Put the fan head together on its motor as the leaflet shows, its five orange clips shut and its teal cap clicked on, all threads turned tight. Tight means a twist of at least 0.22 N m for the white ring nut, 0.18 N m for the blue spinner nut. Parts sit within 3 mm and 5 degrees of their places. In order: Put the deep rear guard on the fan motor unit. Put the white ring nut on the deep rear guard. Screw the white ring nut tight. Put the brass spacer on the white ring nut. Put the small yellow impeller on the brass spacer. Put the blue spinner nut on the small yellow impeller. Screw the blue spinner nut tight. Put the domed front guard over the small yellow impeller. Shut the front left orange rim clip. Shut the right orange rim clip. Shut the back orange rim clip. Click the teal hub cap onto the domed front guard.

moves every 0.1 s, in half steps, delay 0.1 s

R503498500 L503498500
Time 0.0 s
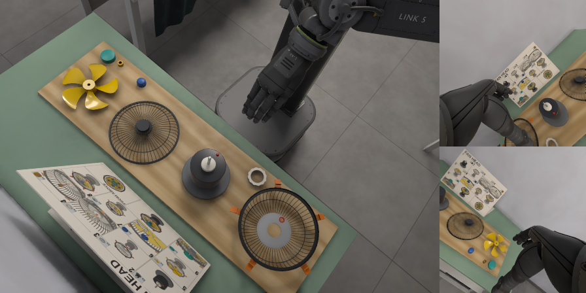C566 R466645431500600500432500427081t513490603i518589604m503590605r489590602l476588586e494599523 L536635335500600500569500573081t513510603i518411604m503410605r489410602l476412586e628595350

B503502500
B512508501
R502500499 B524517503
B535525504
B543531505
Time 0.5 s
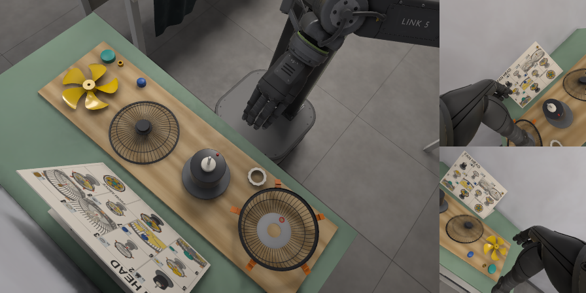C566 R465645424500600499432499427081t513490603i518589604m503590605r489590602l476588586e492599517 L535634329500600499568500573081t513510603i518411604m503410605r489410602l476412586e628595345

B548536505
B551537505
B550536505
B546533505
B538528504
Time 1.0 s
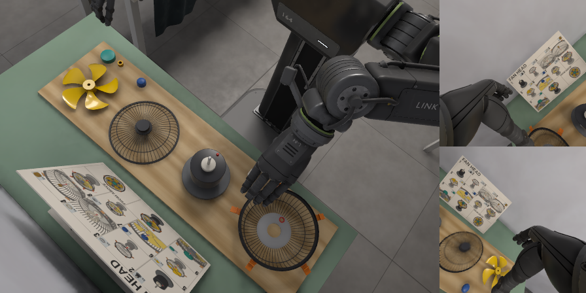C566 R461645385500600500433500425081t513490603i518589604m503590605r489590602l476588586e487599479 L534635291501600500567500575081t513510603i518411604m503410605r489410602l476412586e626595310

B529521503
B517512502
hold
hold
hold
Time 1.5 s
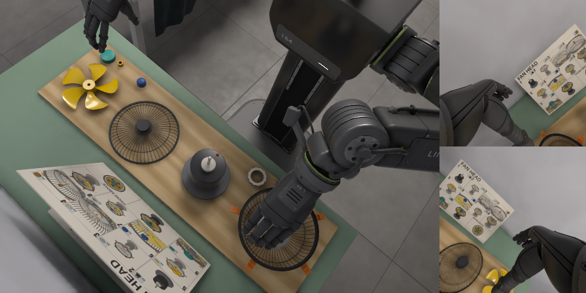C566 R461645375500600500434500425081t513490603i518589604m503590605r489590602l476588586e486600469 L534635281500600500566500575081t513510603i518411604m503410605r489410602l476412586e626595300

hold
hold
hold
hold
hold
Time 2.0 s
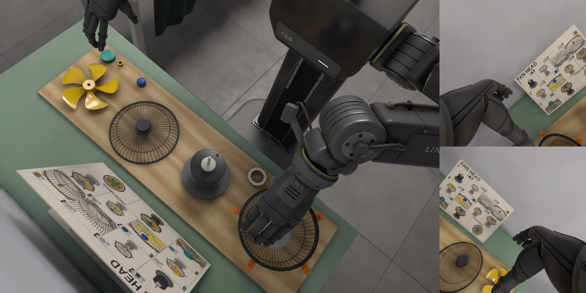C566 R461645375500600500434500425081t513490603i518589604m503590605r489590602l476588586e486599468 L533635281501600500566500575081t513510603i518411604m503410605r489410602l476412586e625595300

hold
hold
hold
hold
hold
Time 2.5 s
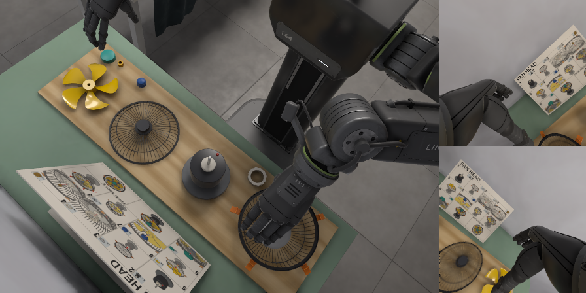C566 R461645375500600500434500425081t513490603i518589604m503590605r489590602l476588586e486599468 L534635282500600500566500575081t513510603i518411604m503410605r489410602l476412586e626595300

Li501500500r500513501l500504502
Li502500500m501500500r500537494l502524506
Lm502500500r502553471l505549493
Lr502542456l506551470
Ll504531460
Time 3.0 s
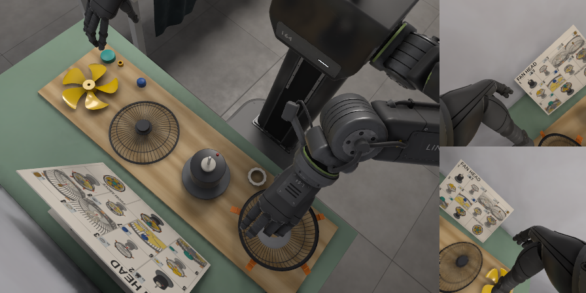C566 R461645376500600500434500425081t513490603i518589604m503590605r489590602l476588586e486599469 L534635282500600500566500575081t513510603i520411604m505410605r490457587l479449588e626595300

Ll501508473
Ll500499488
Lr500500498
Lr500500498l500499497
Ri501500500r500487501l500496502 Ll500500498
Ri502500500m501500500r500463494l502476506 Lr500500498
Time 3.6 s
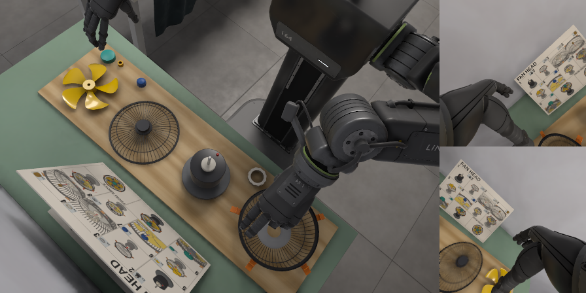C566 R461645375500600500434500425081t513490603i518589604m503590605r489590602l476588586e486599469 L534635282500600500566500575081t513511603i520411604m505410605r491467558l482467551e626595300

Rm502500500r502447471l505451493
Rr502458456l506450470
Rr502481462l504469460
Rr501496482l501492473
Rl500500489
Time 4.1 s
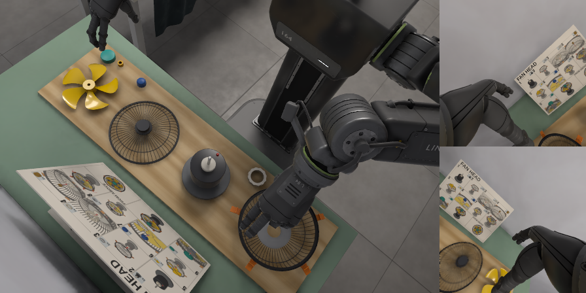C566 R461645375500600500434500425081t513490603i520589604m505590605r491534563l482532563e486599469 L534635282500600500566500575081t513511603i520411604m505410605r491467556l482467550e626595300

Rr500500498
R506498501498502497500r500500496l501501497
R512500499489506488500l500501497e499506506
R521498495478516471500r500500498e500514514
R534494489460526450500e501524526
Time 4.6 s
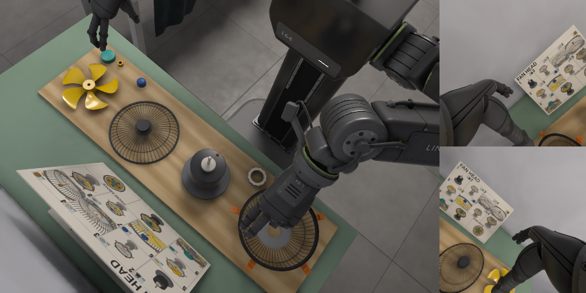C566 R462645375505600496432500427081t513489603i520589604m505590605r492534556l482533550e486600470 L534635282500600500566500575081t513511603i520411604m505410605r491467556l482468550e626595300

R544486479445538426500e502536535
R553470471429548401500e501550543
R554448463416558374500e498566547
R547418458407566348500e494584548
R528392459403570319500e490596541
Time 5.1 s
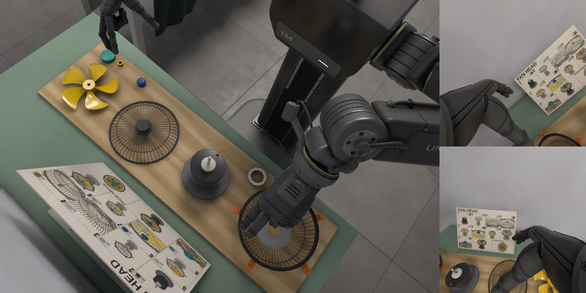C566 R472640369549573452419518445081t513489603i520589604m505590605r492534556l482533550e486607476 L534635282500600500566500575081t513511603i520411604m505410605r491467556l482468550e626595300

R501374466402570291500e484608530
R467372474405562267500
R435390479412552245500
R412430478423538230500
R407484464437524218500
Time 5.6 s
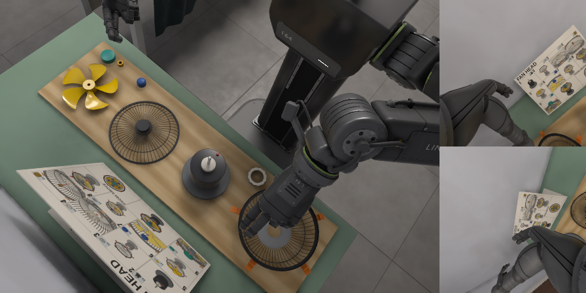C566 R468612361530448420475576441081t513489603i520589604m505590605r492534556l482533550e483627482 L534635282500600500566500575081t513511603i520411604m505410605r491467556l482468550e626595300

R423544441452510215500
R463600411470502217500e444584408
R517648387492496224500e443560389
R571676378515498240500e445530375
R620686388539504264500e450504374
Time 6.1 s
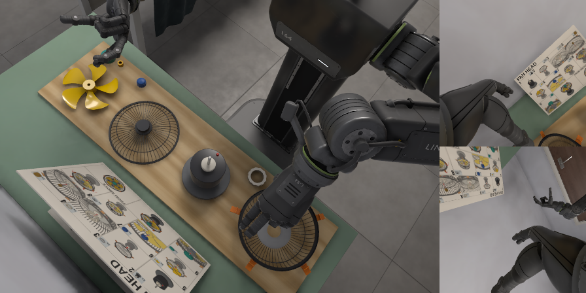C566 R453626348426486435566498425081t513489603i520589604m505590605r492534556l482533550e474646469 L533635282501600500566500575081t513511603i520411604m505410605r491467556l482468550e626595300

R651678416558512295500e457482374
R662662449571518328500e467462385
R655640486579526361500e474452399
R636614511581530391500e481444409
R611590531577532421500e490446422 Le499502498
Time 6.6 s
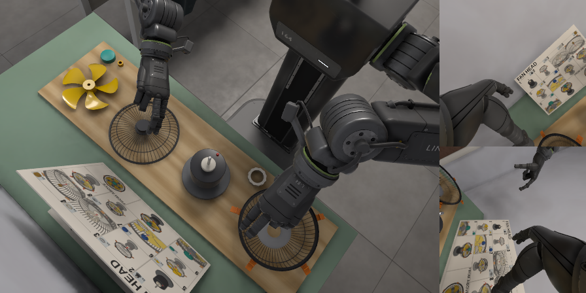C566 R482662335471586459525465410081t513489603i520589604m505590605r492534556l482533550e466643446 L534635282501600500566500575081t513511603i520411604m505410605r491467556l482468550e626595300

R584566537566530445500e496448437
R558546535552524462500e498462455
R537528526536518478500e498476470
Re499488481
R510504508
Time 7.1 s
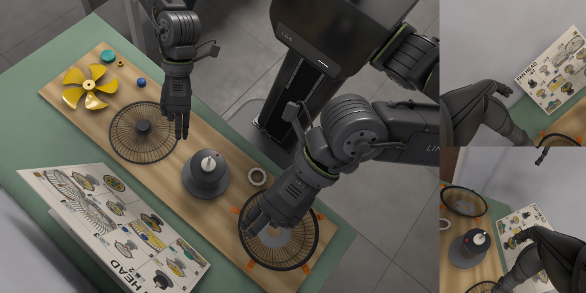C566 R497674342499600498501498400081t513489603i520589604m505590605r492534556l482533550e465635435 L534635282500600500566500575081t513511603i520411604m505410605r491467556l482468550e626595300

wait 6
R502498503
hold
hold
hold
R532512476500486500500t500502501i500495501m500497500 L520524498500516500500t500497501i500505501m500503500
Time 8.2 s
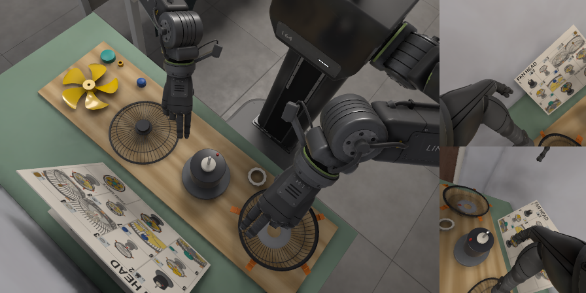C566 R497674343500600500500500400081t513489603i520589604m505590605r492534556l482533550e465634434 L534635282500600500566500575081t513511603i520411604m505410605r491467556l482468550e626595300

R561526448500472500500t500508501i500489501m500492500 L539550493500532500500t500492501i500511501m500508500
R589540424500460500500t500511501i500486501m500488500e508512392 L554574487500544500500t500489501i500514501m500512500
R601544411500456500500t500512501i500488500m500488500 L562584484501548502500t500488500i500512500m500512500
R603546410499456498500t500512500i500489500m500488500 L563586486501550502500t500489500i500511500m500512500
R604546411497454499500t500512500i500489500m500488500 L563584489501552502500t500488500i500511500m500512500e573574486
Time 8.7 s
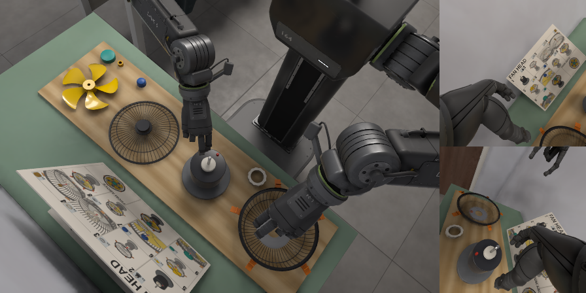C566 R510680331500600501520501402061t513501605i520573605m505577605r492534556l482533550e466636421 L541646280500600500581500558061t513498604i520427605m505423605r491467556l482468550e635603296

R604546414497454499500t500511500i500490500m500488500 L561584490500552500500t500486500i500510500m500512500e568570492
R602544415497454499500t500510500i500495500m500493500 L560584488500552500500t500494500i500505500m500505500e563570496
R601546414497454499500t500504500i500496500m500495500 L561586487500552500500t500496500i500504500m500505500e558570499
R599550415497454499500t500503500i500498500m500497500 L561586487500552500500t500497500i500502500m500503500e553564503
R592562422497454499500t500503499i500497499m500497499 L561586487500550500500t500490499i500506499m500506499r500500498l501500499
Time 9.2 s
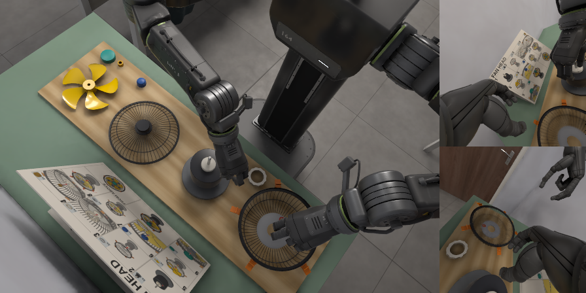C566 R531690313500600501551501414035t513515605i520562606m505563605r492534556l482533550e476642393 L554665277500600500597500523036t513486605i520438606m505437605r491467556l482468550e651620295

R578574434497452499500t501515497i500492498m500492498r500500498l500500499 L560584488500550500500t500499500i501500500m500502500r500500499l501500500
R556596454497452499500t500503500i500499500m500498500r500501500l501500500 L560584488500552500500t499500500i500499500
R535606473497454499500t500498501i500502501m500501501r500500501 L558584489500552500500t500503500
R518586488497466499500t499493501r500500501l500500501 L560584488498552501500t500501500
L560584488498552501500
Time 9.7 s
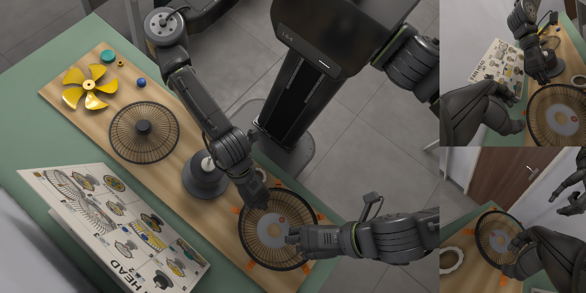C566 R542708303500600501575501434029t513518605i520561606m505561605r492534556l482533550e487655381 L566682274500600500599500489032t513483604i520438605m505439605r491467555l482468550e657630296

L561584490498552501500
R501506502 L560584488500552500500
L560584488500552500500
R499500503 L557586488500552500500
L548590492500552500500e471516486
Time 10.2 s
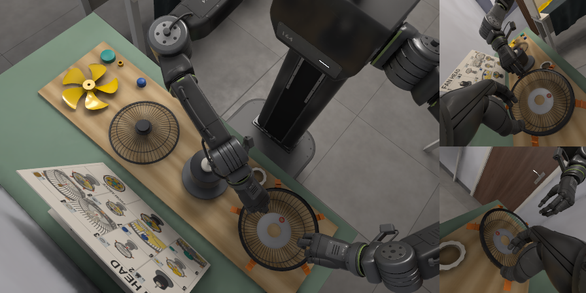C566 R543710303500600500577500436032t512517604i520561606m505561605r492534556l482533550e488657381 L576697271500600500591500459032t513483604i520438605m505439605r491467555l482468550e659635297

L537588494500550500500
L522564497500536500500
L510536500
L504514502497508499500
hold
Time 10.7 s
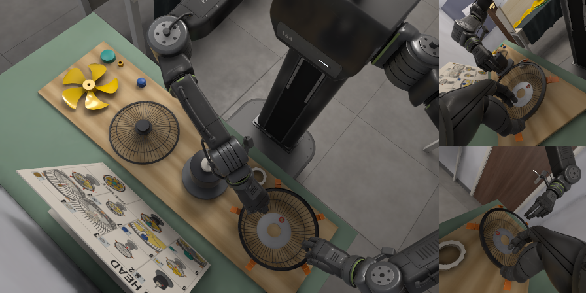C566 R543710303500600500577500436032t512517604i520561606m505561605r492534556l482533550e488656381 L582710270499600501578501437032t513483604i520438605m505439605r491467555l482468550e653638294

hold
hold
L499498503500500500500
hold
hold
R499498506
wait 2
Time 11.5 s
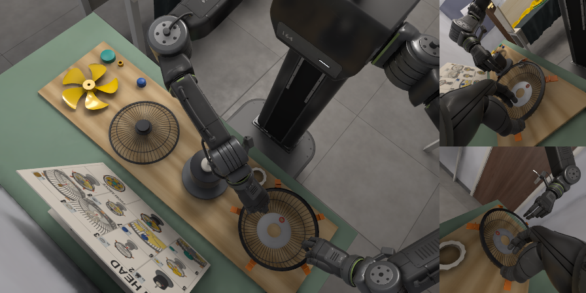C566 R543710303500600500577500436032t512517604i520561606m505561605r492534556l482533550e488656381 L582710270500600500577500436032t513483604i520438605m505439605r491467555l482468550e653638294

hold
hold
R498522501 L501520504
R497542502 L499540506499500498500
R497552502 L499550506
R499548503 L498546504
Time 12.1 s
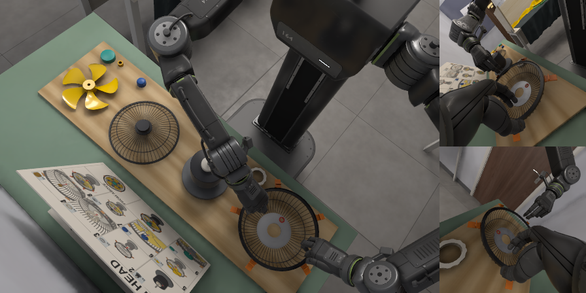C566 R542713303500600500577500436032t512517604i520561606m505561605r492534556l482533550e488658381 L582713270500600500577500436032t513483604i520438605m505439605r491467555l482468550e653639293

R499540503 L499540503
R501534504500498500500 L499534503
R499524503 L501522502
L501512504
R499504503500500500500
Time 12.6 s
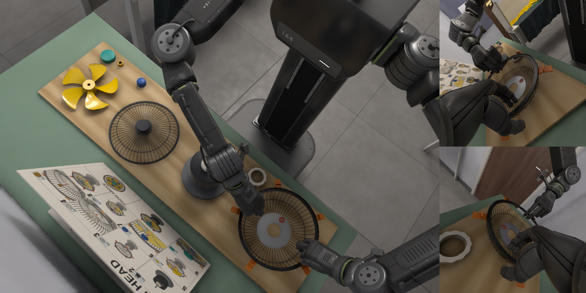C566 R542721303500600500577500437032t512517604i520561606m505561605r492534556l482533550e490663381 L582721270500600500577500436032t513483604i520438605m505439605r491467555l482468550e650642292

Rt500503500i500496500m500497500 Lt500497500i500503500m500503500
R499500503t500505500i500494500m500495500 Lt500495500i500505500m500505500
Ri500494500m500495500 L499498503i500505500m500505500
Rt500504500i500494500m500495500 Lt500496500i500505500m500505500
Rt500503501i500494500m500495500 Lt500496500i500505500m500505500
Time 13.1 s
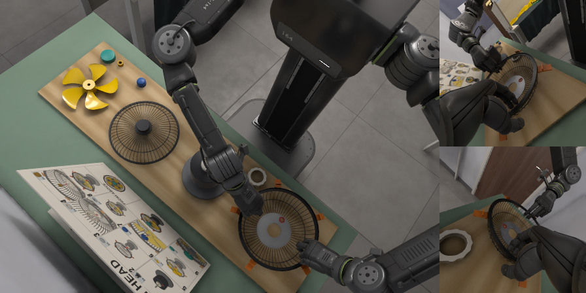C566 R542722303500600500577500437023t513521604i520556606m505557605r492534556l482533550e491663381 L582722270500600500577500436024t513479604i520442605m505443605r491467555l482468550e650642292

Rt500503501i500494500m500495500 Lt500496500i500505500m500505500
Rt500504500i500494500m500494500 Lt500496500i500505500m500505500
Rt500506500i500493500m500494500 Lt500496500i500505500m500505500
Rt500507500i500497500m500494500 Lt500496500i500505500m500505500
Rt500506500i500499499m500499500 Lt500496500i500502500m500501500
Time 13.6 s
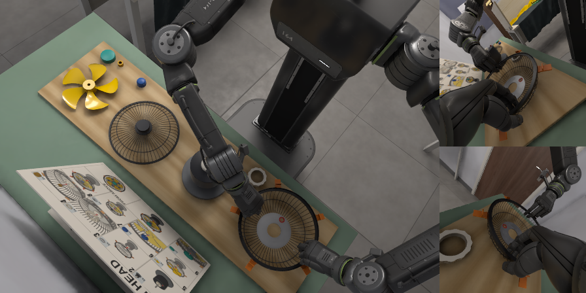C566 R542722303500600500577500437011t513526605i520549606m505550606r492534556l482533550e491663381 L582722270500600500577500436012t513474604i520449606m505449606r491467555l482468550e650642292

Rt500506499m500500499 Lt500496500i500500499m500500499
Ri499494498m500496498 L501500502t500496500i500500499
Rt501509497i498490498m500492497r500500498l500500498 Lt500495500
Rt501513495i498487496m499489496l501500498 Lt500498499i500502499m500502499
Rt502515494r500500497 Lt500494498i499505499m500506498r500499499l500500499
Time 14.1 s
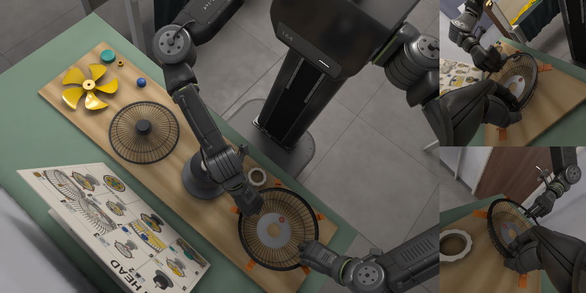C566 R542722303500600500577500437005t513531605i520548606m506548606r492534555l482533550e491663381 L582722270500600500577500436007t513469605i520449605m505449605r491467555l482468550e650642292

Rm499492496l501500498 Lt501489496i498509498m499509497r500500497l500500498
Rr500500498 Lt501488495i498509497m499509496
Rr500500498l500500498 Ll501500498
Rr500500498l500500498 Lr500500498l501499498
Lr500500498
Rr500500498l500500498 Lr500500498l500500498
hold
Lm500507497r500500498l500500498
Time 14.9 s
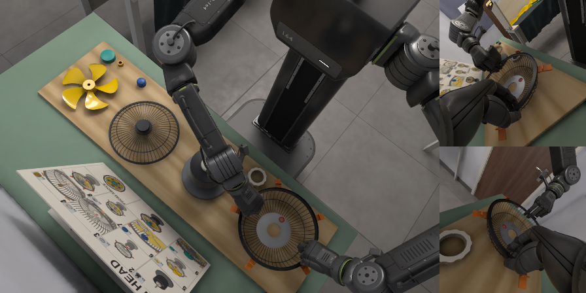C566 R542722303501600500577500437003t513531604i521546606m505547605r492533550l482533545e491663381 L582722270500600500577500436004t513467604i519451605m505451605r492467551l482467546e650642292

Rr500501498l500501499
hold
Lr500499498l500499499
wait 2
R498474504r499501499l500501499e494480495 L501474502
R498448504 L501446502
R498410504 L501410502
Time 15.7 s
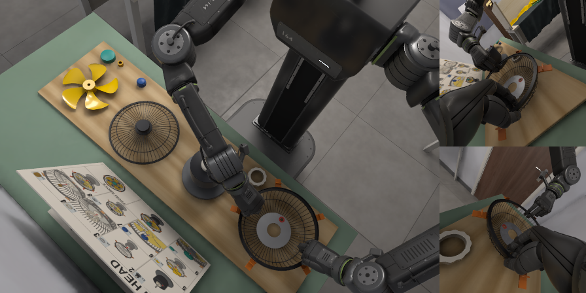C566 R542721303501600500577500437003t513531604i521546606m505547605r492535548l482535543e490663381 L582721270500600500577500436004t513467604i519451605m505451605r492466548l482466544e650642292

R499386506 L501384504
R491370511e487458495 L492368510e525462512
R480366521e470430513 L482366520500498500500e517462510
R457378537e458434531 L462378536
R437394553e446432552 L439392552
